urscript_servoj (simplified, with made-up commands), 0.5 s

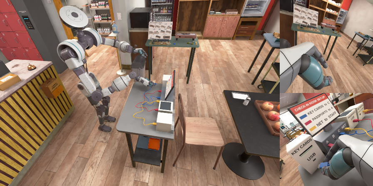R joints 31 10 -33 100 -23 -64 117, 788 -20 77, 69 48 -54, 55 -83 -2, 5, tips 21 41 153, 24 75 155, 9 56 78. L joints 27 63 -29 130 6 -95 143, 615 420 195, 74 -6 -67, -8 -100 0, 17, tips 21 -32 153, 23 -84 155, 9 -54 92. Torso joints 555. Base. Camera 971 -1265 1023, -21 73 -65, 97 22 -6
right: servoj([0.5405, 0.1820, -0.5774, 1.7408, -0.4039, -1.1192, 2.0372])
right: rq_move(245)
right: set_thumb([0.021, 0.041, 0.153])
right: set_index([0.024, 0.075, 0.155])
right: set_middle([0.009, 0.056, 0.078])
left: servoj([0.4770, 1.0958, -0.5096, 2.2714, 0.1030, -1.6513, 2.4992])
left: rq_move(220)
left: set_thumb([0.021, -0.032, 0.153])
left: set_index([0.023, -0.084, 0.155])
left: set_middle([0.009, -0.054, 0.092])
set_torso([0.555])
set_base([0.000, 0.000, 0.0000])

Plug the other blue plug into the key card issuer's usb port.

right: servoj([0.6810, 0.0795, -0.7303, 1.5657, -0.6266, -1.4849, 2.3877])
right: rq_move(255)
right: set_thumb([0.023, 0.054, 0.149])
right: set_index([0.026, 0.061, 0.150])
left: servoj([0.4744, 1.0976, -0.5088, 2.2706, 0.1041, -1.6480, 2.5006])
left: set_thumb([0.022, -0.032, 0.153])
set_base([0.000, 0.000, 0.0002])
